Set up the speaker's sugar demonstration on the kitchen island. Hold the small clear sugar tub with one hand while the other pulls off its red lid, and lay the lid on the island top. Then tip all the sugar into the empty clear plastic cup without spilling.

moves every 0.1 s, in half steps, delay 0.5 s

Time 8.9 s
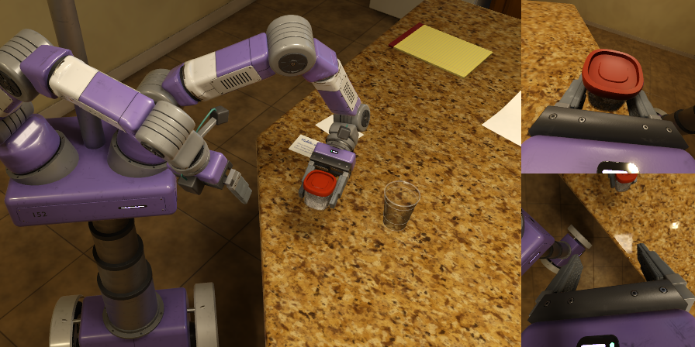C544 R493695444537586536584486447094e407643461 L533737474454538420413500550064e517655506

R541510528514510498500 L484484483500510500500
R523506516508506499500
R510502509504502498500
hold
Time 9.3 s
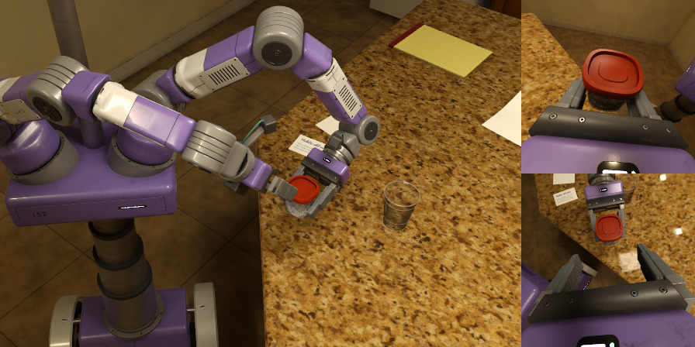C544 R512700454547576545573495432094e417653461 L523728462437537432427500568064e512649501

hold
hold
R503506501
R506514504
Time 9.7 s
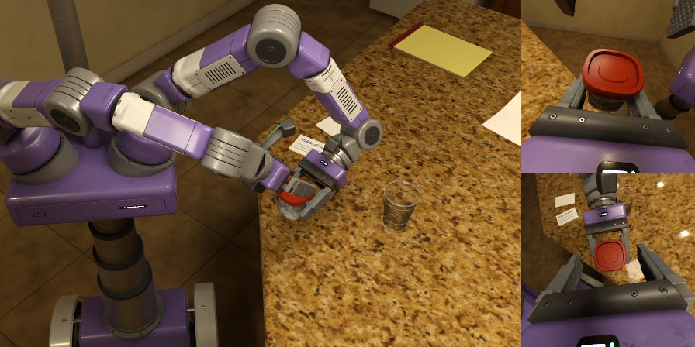C544 R520702459551571548569500427094e422660463 L519725458432537437432500573064e510647499

R509524509
R512530512
R512532512
R511530510
R508522507
